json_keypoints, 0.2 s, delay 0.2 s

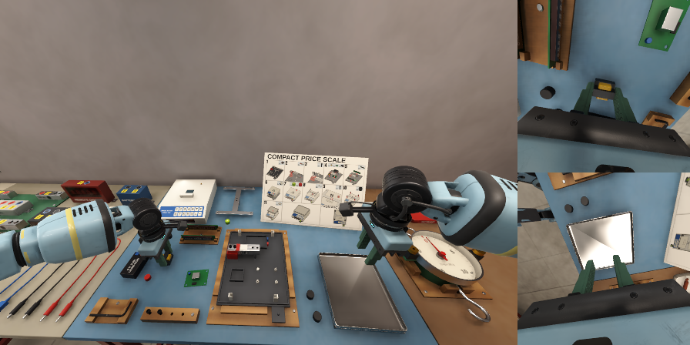R 388 -265 185, 0 1 -100, 100 1 0, 33. L 452 334 28, -1 -1 -100, -100 -6 1, 35. Base. Camera 118 3 601, 84 3 -55, 3 -100 0
{"right": {"points": [387.9, -265.8, 304.8, 361.7, -265.2, 184.7, 415.0, -264.6, 184.9]}, "left": {"points": [453.4, 335.0, 148.3, 424.4, 332.6, 28.6, 479.6, 336.1, 27.9]}, "base": [0.0, 0.0, 0.000]}

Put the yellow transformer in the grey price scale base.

{"right": {"points": [388.0, -265.8, 305.0, 362.1, -265.2, 184.9, 414.9, -264.7, 185.1]}, "left": {"points": [444.9, 289.3, 180.7, 434.4, 286.0, 60.8, 453.3, 292.6, 60.6]}, "base": [0.1, 0.1, 0.000]}
